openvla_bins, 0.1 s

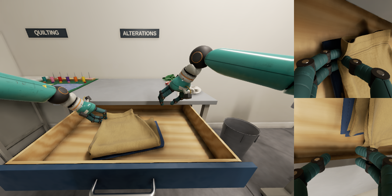R 101 19 485, -34 66 66, -93 -11 -36, 44, tips 0 -31 146, 12 30 147, -12 30 147. L -238 114 549, 49 53 69, 85 -46 -25, 0, tips 0 6 141, 12 -10 146, -12 -9 145. Base. Head 0 23. Camera 1001, 0 -92 -39

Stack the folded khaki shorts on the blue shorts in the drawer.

128 128 128 128 128 128 89 128 128 128 128 128 128 128 128 128 128 128 128 128 128 128 0 128 128 128 128 128 128 128 128 128 128 128 128 128 128
